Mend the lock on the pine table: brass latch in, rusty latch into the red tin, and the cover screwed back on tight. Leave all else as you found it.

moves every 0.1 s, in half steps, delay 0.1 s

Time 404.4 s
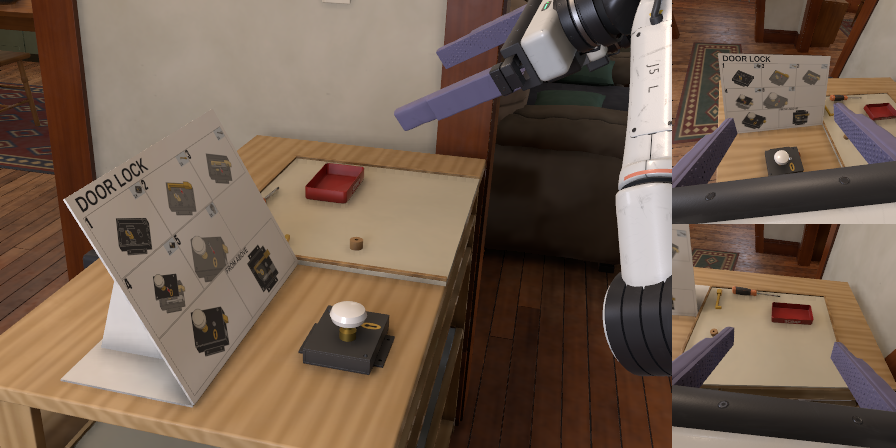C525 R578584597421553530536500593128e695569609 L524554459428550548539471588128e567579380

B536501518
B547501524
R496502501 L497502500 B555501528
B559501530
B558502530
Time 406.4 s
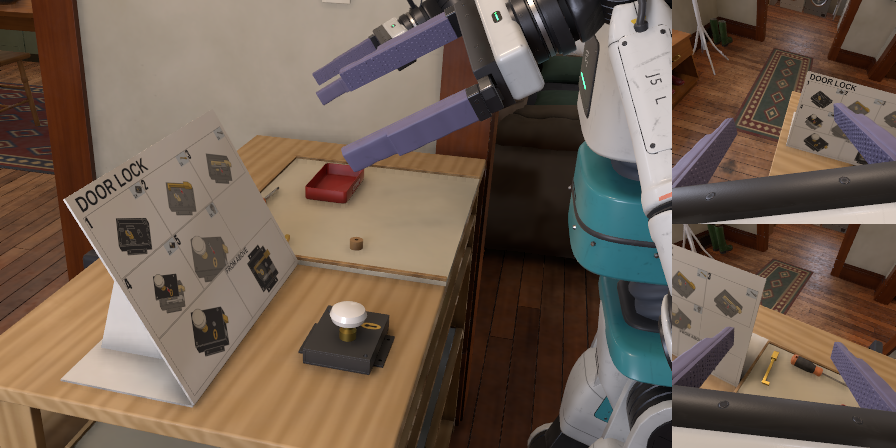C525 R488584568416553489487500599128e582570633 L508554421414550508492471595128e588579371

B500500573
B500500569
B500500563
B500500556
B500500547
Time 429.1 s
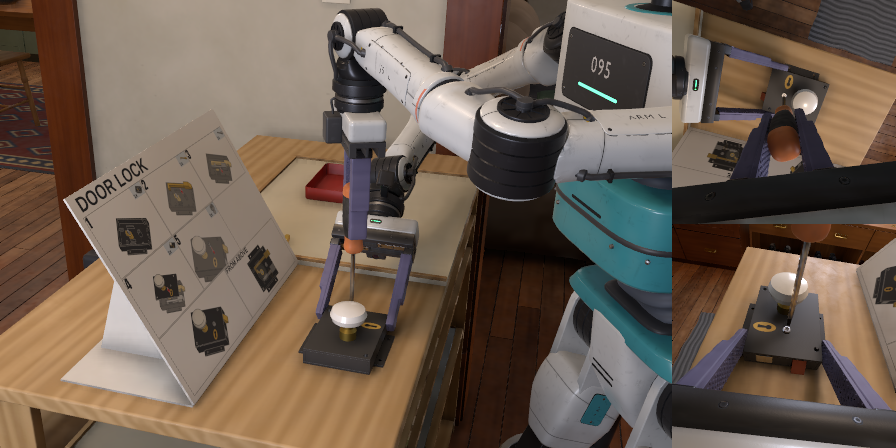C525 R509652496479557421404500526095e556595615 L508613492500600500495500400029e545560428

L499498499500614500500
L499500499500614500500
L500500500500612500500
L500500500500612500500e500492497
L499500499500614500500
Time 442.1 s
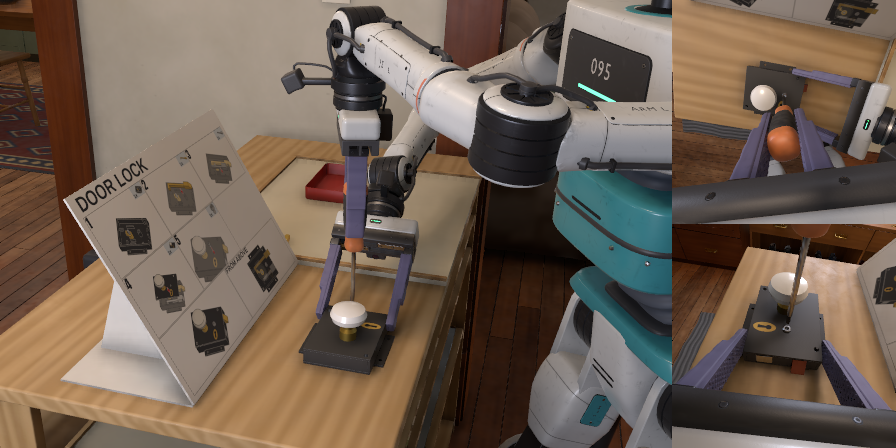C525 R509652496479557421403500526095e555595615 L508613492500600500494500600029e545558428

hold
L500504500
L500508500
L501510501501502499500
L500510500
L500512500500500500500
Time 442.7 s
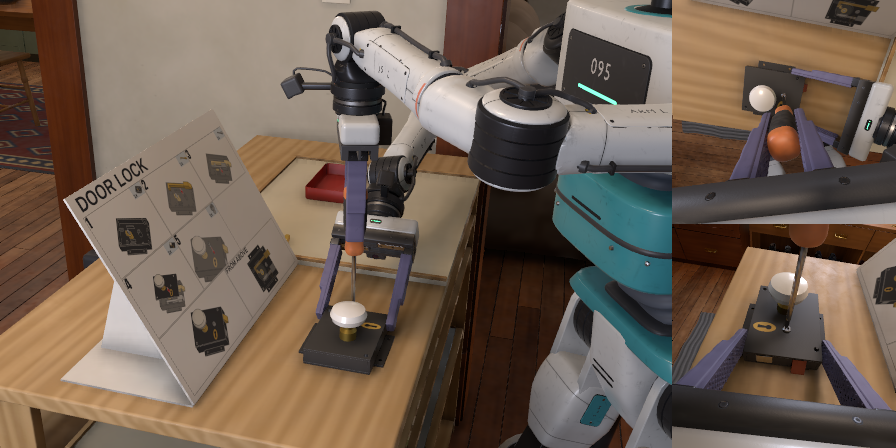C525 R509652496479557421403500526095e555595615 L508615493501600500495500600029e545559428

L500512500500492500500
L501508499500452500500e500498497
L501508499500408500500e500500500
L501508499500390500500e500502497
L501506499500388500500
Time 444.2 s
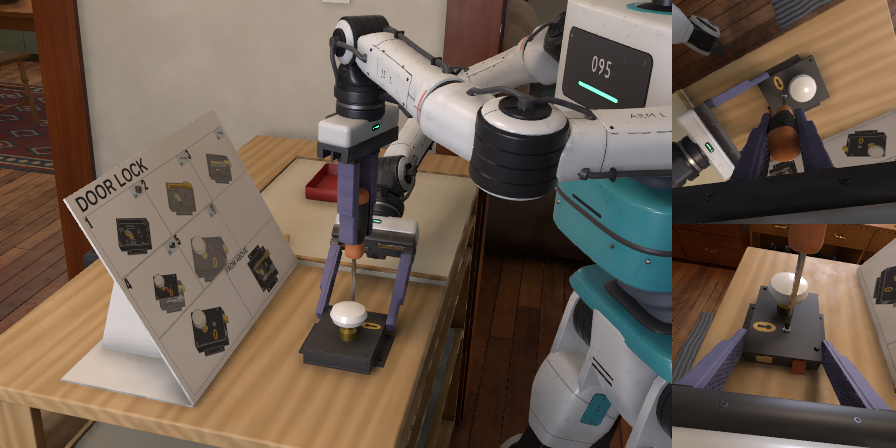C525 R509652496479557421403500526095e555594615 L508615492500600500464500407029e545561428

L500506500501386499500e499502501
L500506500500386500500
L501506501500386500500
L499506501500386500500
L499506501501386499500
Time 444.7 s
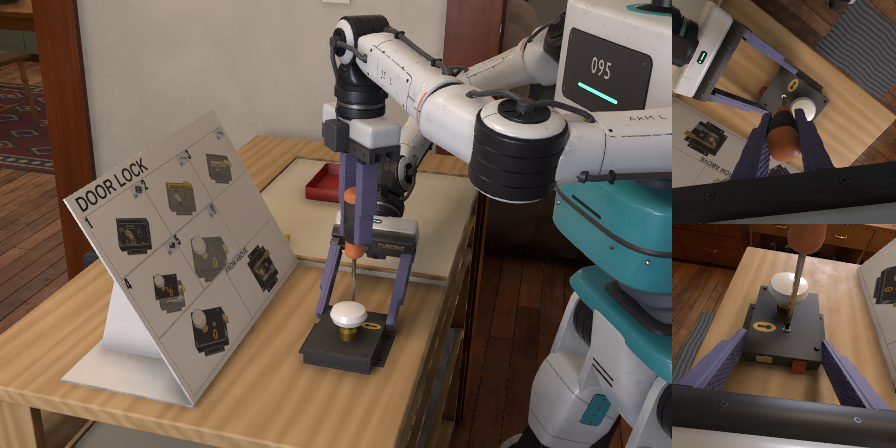C525 R509652496479558421404500526095e555595615 L508615493500600500565500424029e545562429

L499506501501386499500e500504500
L500506500500388500500
L500506500500396500500
L500506500500434500500
hold
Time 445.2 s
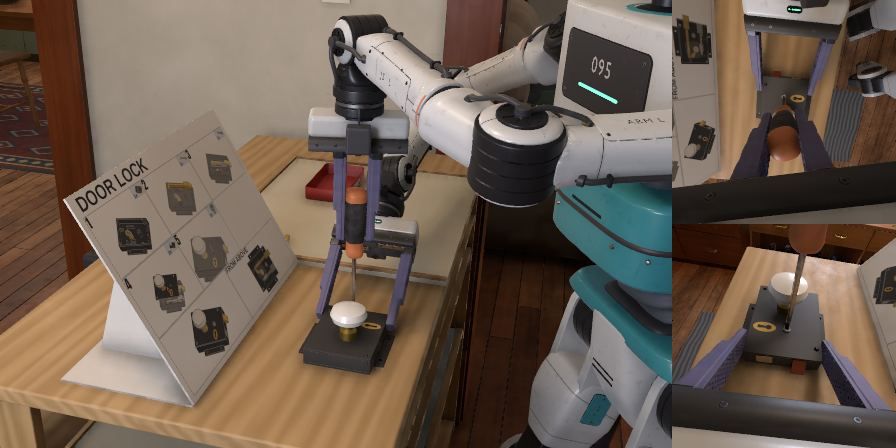C525 R509652496479558421404500526095e555594615 L508615493500600500600500506029e545563429

hold
hold
R497500500500500500518
hold
hold
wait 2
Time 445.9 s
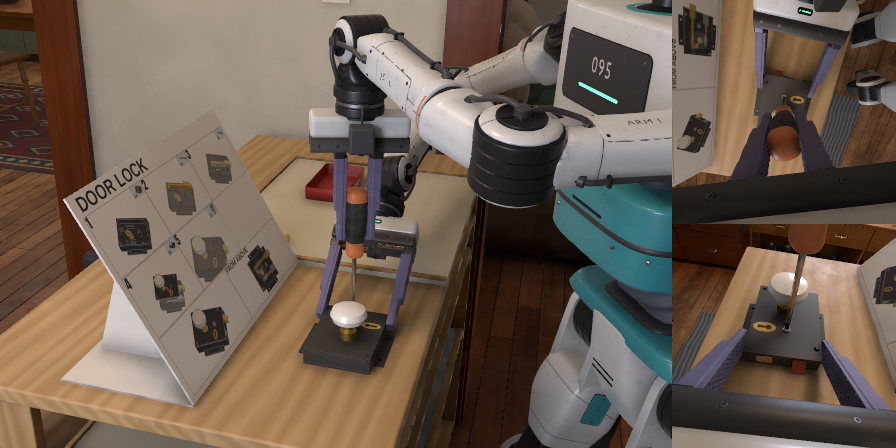C525 R509651496478557421404500526110e555594615 L508615493500600500600500507029e545563429

hold
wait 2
R501498501 L499504499
R501496504 L499502499
R501490507499500501500 L499490499
R503484511496500501500 L499476499500498500500
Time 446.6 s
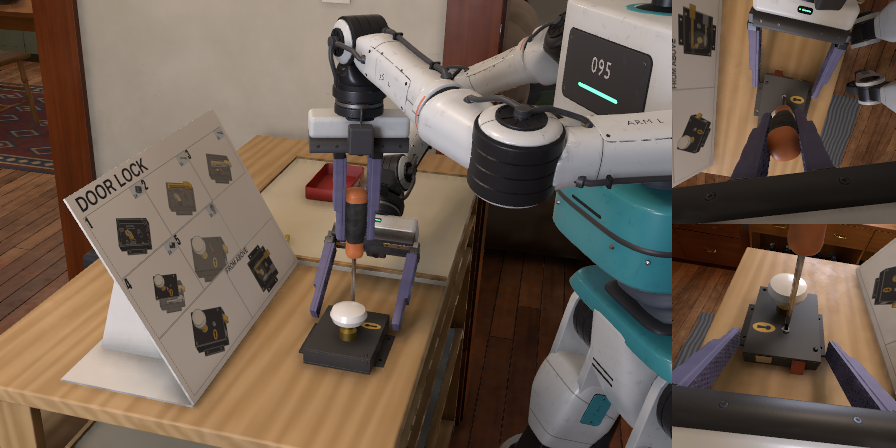C525 R509651497478557421404500526113e555594616 L508615493500600500600500507029e545563429

R504478513489500503500 L500458500e499468501
R507474513484500504500 L501448499e500446500
R506476511482500504500 L501442490500502500500e504436490
R504478510480500506500 L504442479500502503500e511430475
R499484507486500506500 L513446459501504507500e518438451
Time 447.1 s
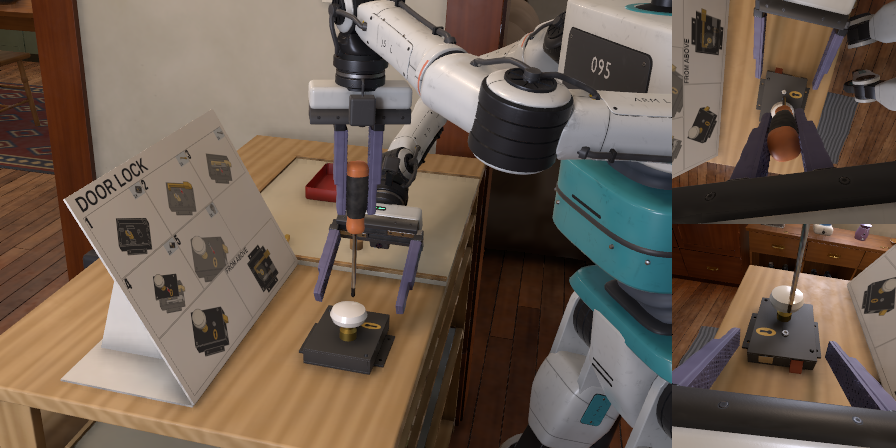C525 R510644500477546414404500526113e560590621 L508602491500600500600500507029e546548427

R500490503493500504500 L523454438501508510500e526462427
L528466418500510511500
R500498497499500501460 L533474405500510514500
R500502494499500499460 L536484402499512516500
R500504492499500499460 L536492402499512516500
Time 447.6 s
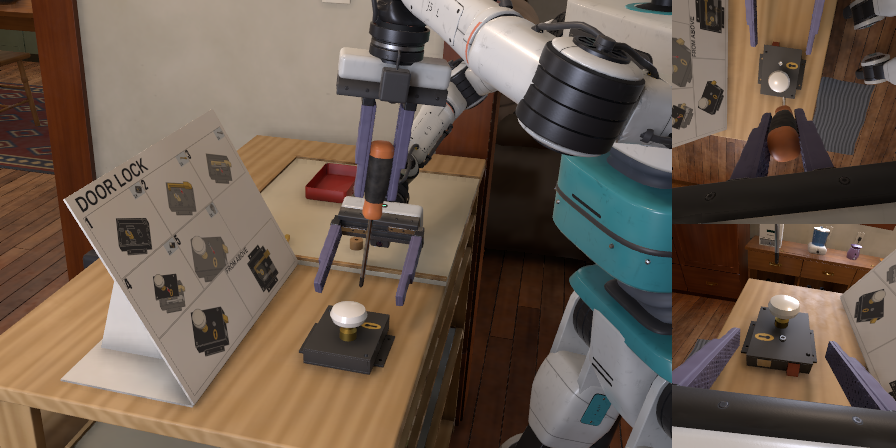C525 R510643500476541412404499526113e562592621 L515592471487599501599513499029e557544401

R497504489500500500500 L530498411499510513500
R496504487 L526502424499508510500
R496502490500500500460 L518504448499506507500
R499502493500500500460 L511502469499504504500e530498473
R499502496500500500474 L504500484e514496489
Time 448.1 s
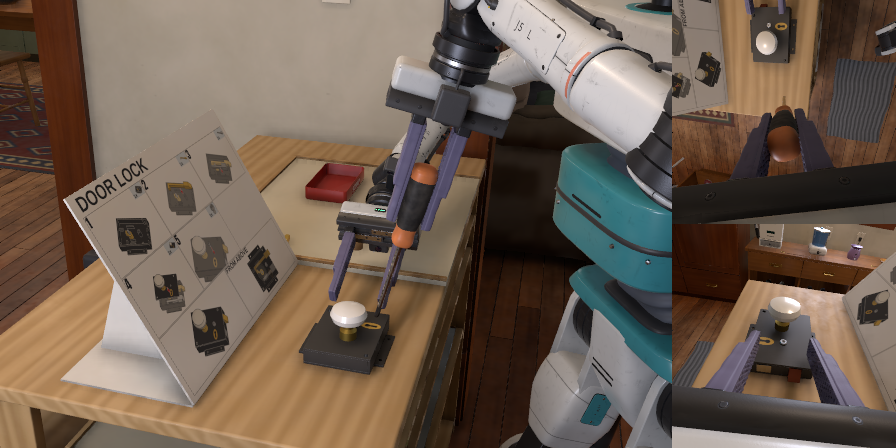C525 R509643497476540412404500526042e560593619 L523592451476597502597524491029e571547384

hold
hold
L500500500
hold
hold
R499502496
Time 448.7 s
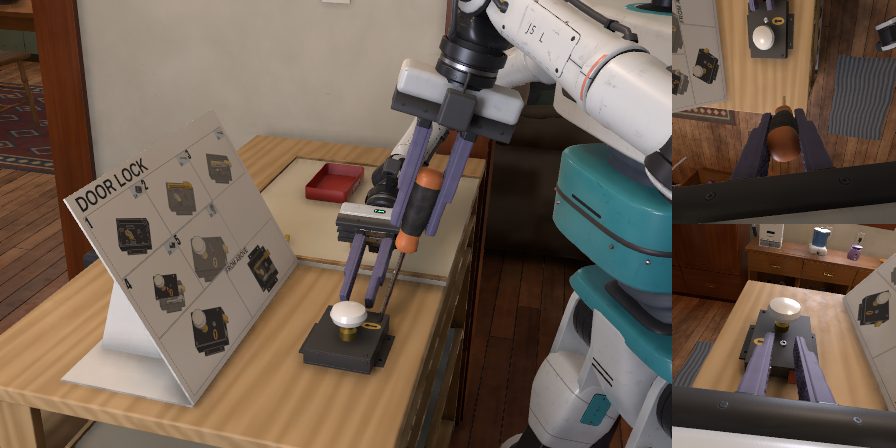C525 R509643497476540412404500526026e560593619 L523592450476597502597524491029e571547383

R497504489
R496506482
R493508479
R494510480
R496510484
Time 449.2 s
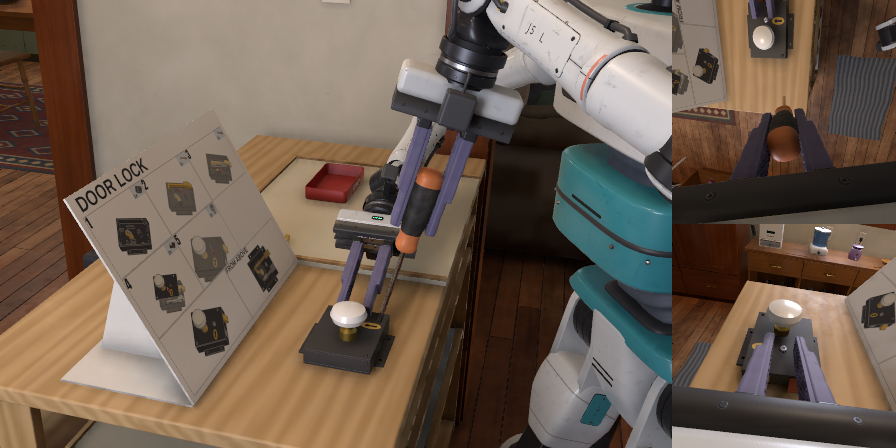C525 R508645492476540412404500526026e557595616 L523592450476597502597524491029e571547383

R496506490
R499506496
hold
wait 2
R500500500500500500474
hold
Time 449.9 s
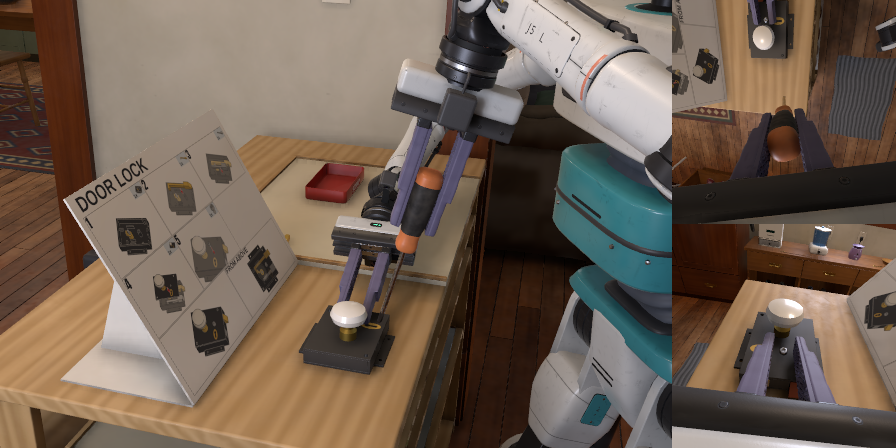C525 R508647491476540412404500526026e556596614 L523592450476597502597524491029e571547383

hold
hold
R500500500
hold
hold
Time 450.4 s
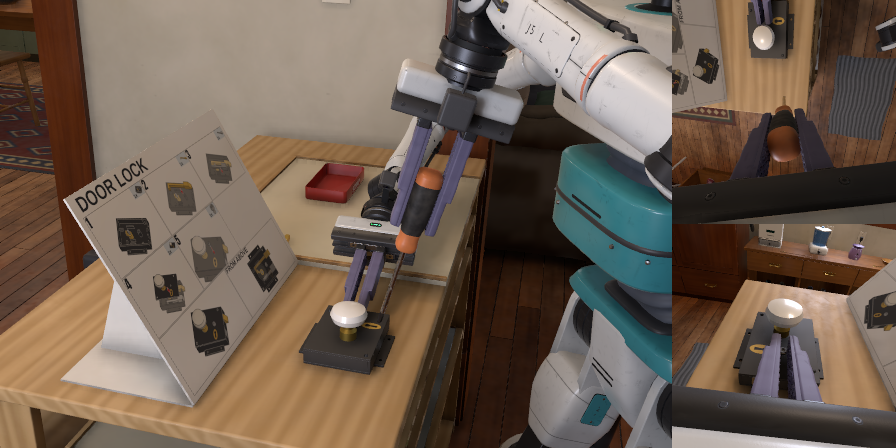C525 R508647491476540412404500527010e556596614 L523592450476597502597524491029e571547383

hold
R500494500
R500488500
R500486500
R500486500e492484503
Re493488501
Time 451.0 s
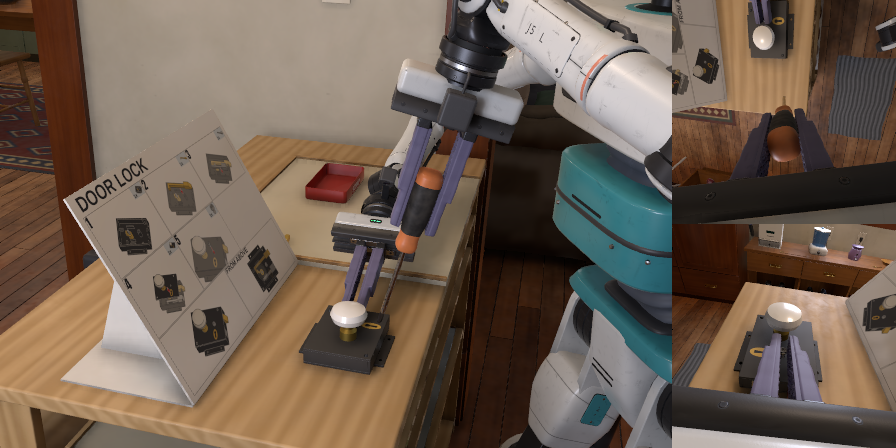C525 R508644491476540412404500527010e555594615 L523592450476597502597524491029e571547383

hold
hold
hold
R501498507
R504498516
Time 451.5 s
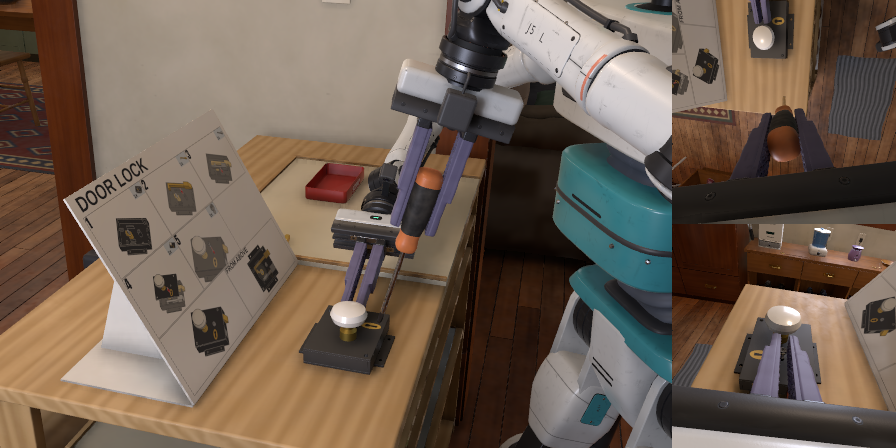C525 R508643491476540412404500527010e555593615 L523592450476597502597524491029e571547383

R510496530
R513492544
R515488561500498500500
R515488578
R513488589500496500500
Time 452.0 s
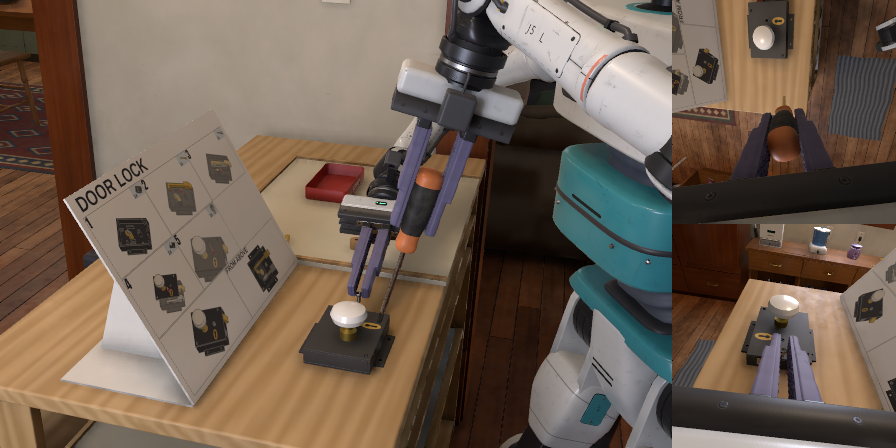C525 R511641506476541412403500526010e566589625 L523592450476597502597524491029e571547383

R510492598500492500500
R504496606500490500500
R498498609500490500500
R497498610499488501500
R497500613499488501500
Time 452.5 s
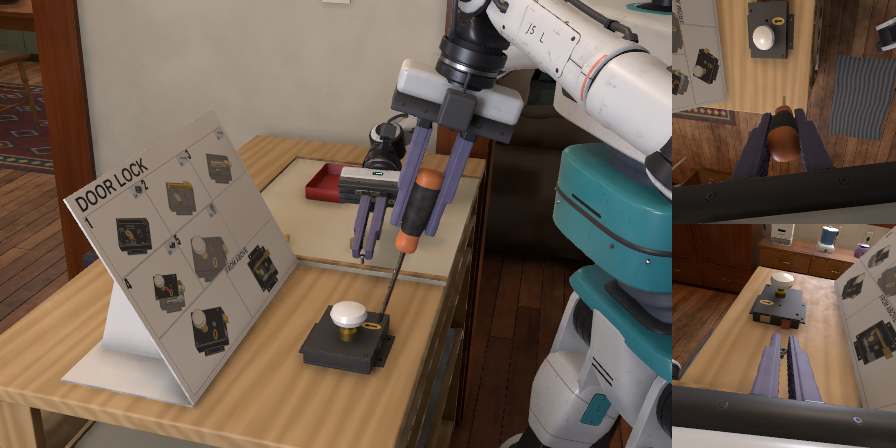C525 R512640535484541410401500517010e578577633 L523592450476597502597524491029e571547383

R496500615500488500500
R497500616501488499500
R498502615501488499500
R498502612500488500500
R498502603500488500500
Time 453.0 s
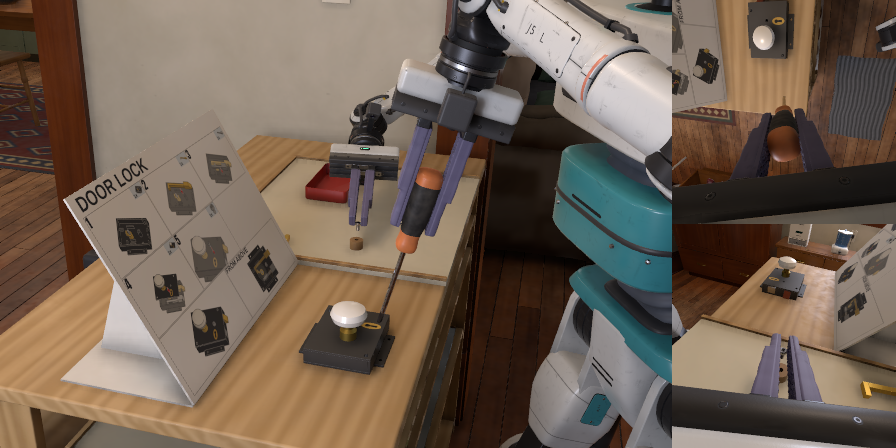C525 R511639567494541409400499506010e578571634 L523592450476597502597524491029e571547383

R500504588500490497500
R500506562500494497500
R501506538501496499500
R501504518
R500502506
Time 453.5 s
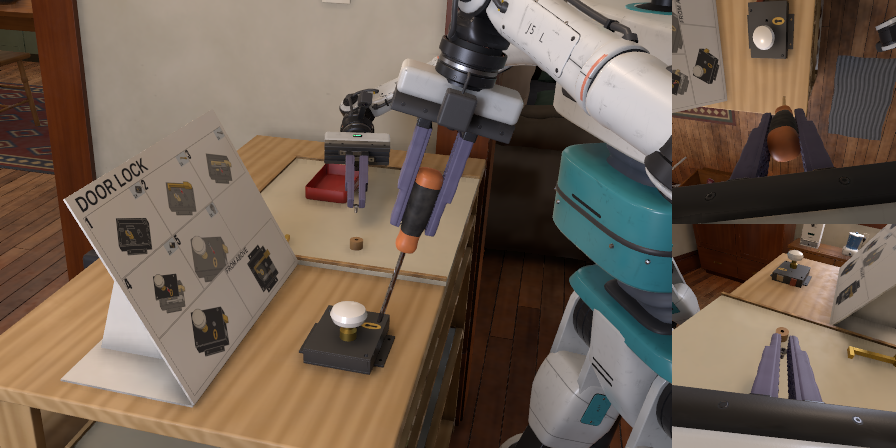C525 R511639582499541409400499501010e577577633 L523592450476597502597524491029e571547383

hold
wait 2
R500502494
R500502486
R500504475e499492501
R500506466
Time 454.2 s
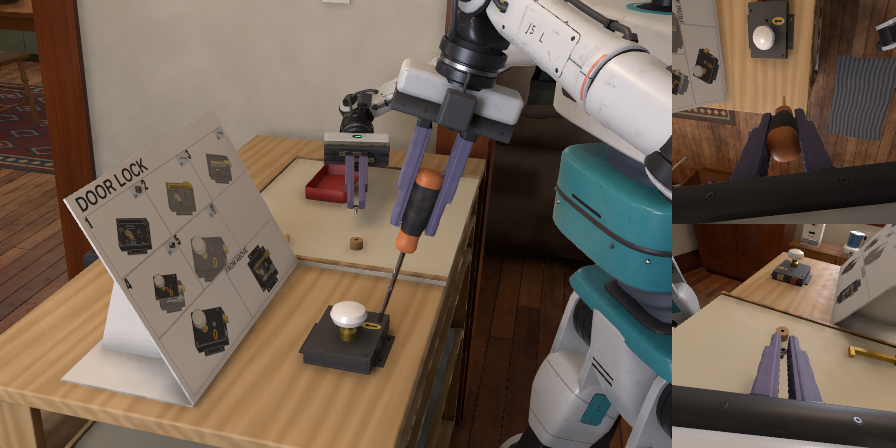C525 R511640580499541409400500501010e577576633 L523592450476597502597524491029e571547383

R500506458
R500508452
R500508452
R500508455
R500508463
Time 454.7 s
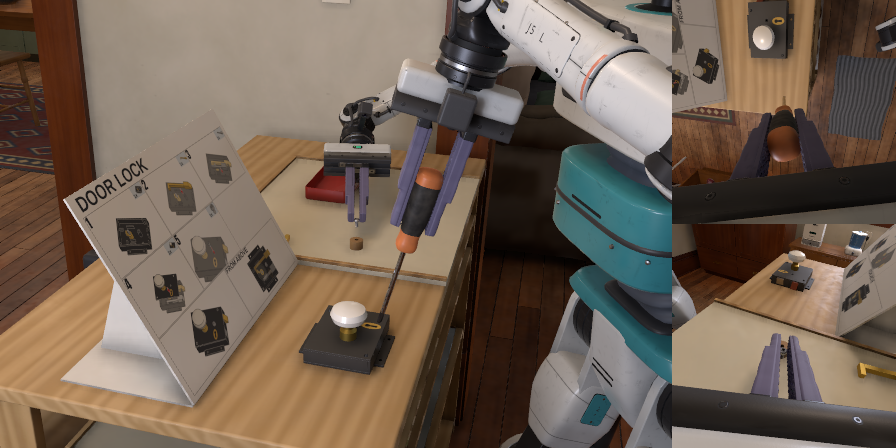C525 R511642567500541409400500500010e577578632 L523592450476597502597524491029e571547383

R499506473
R499506484
R501504493
R500502497
hold
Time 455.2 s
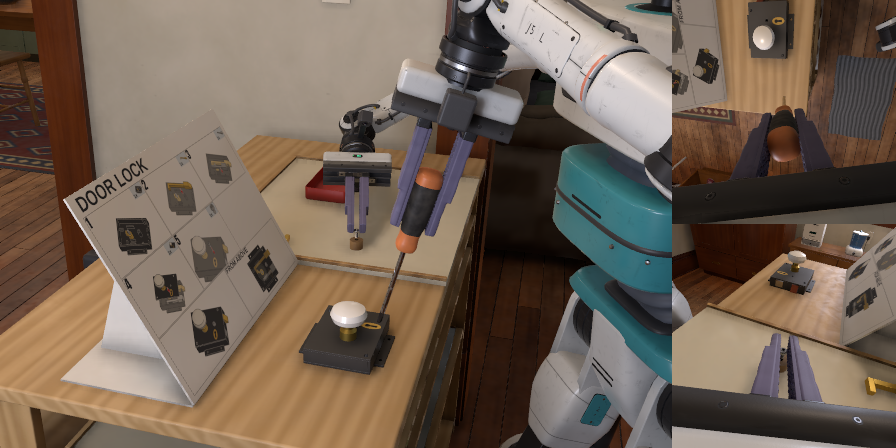C525 R511643562499541409400500501010e576579632 L523592450476597502597524491029e571547383

hold
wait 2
R501500501
R501502501
R500506500
R500508500499500499500
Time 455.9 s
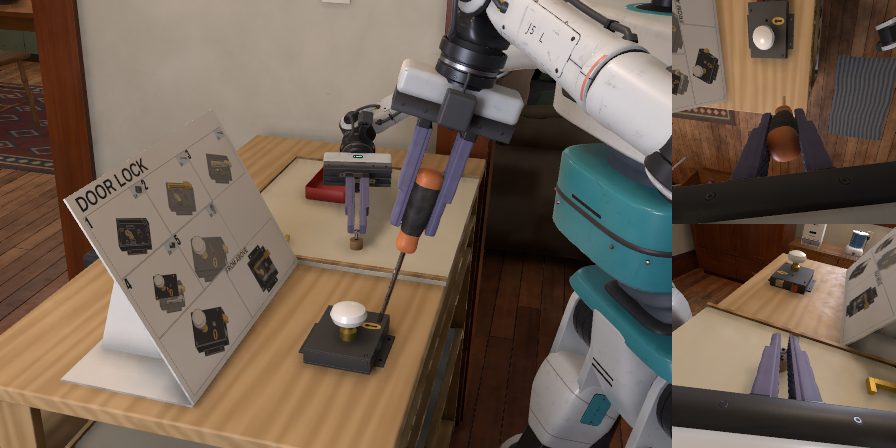C525 R511644562499541409400500501010e576580632 L523592450476597502597524491029e571547383

R500508500
R500508500
R501510499
R500508500
R500504500
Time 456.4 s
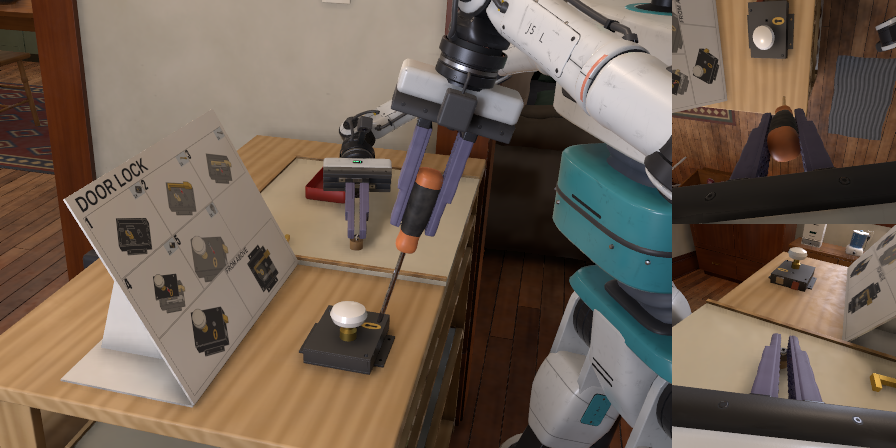C525 R511646562500540408400501501010e576582631 L523592450476597502597524491029e571547383

hold
hold
hold
R500500500500500500515
hold
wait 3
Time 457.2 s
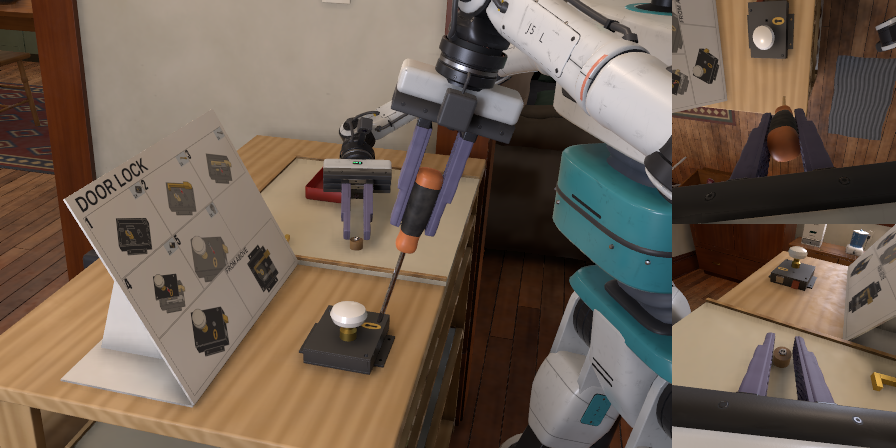C525 R511646562500540409400500501025e576582631 L523592450476597502597524491029e571547383

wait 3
R500494503
R499486501
R500478492501502501500
R500474477503504500500
R499474453504506499500
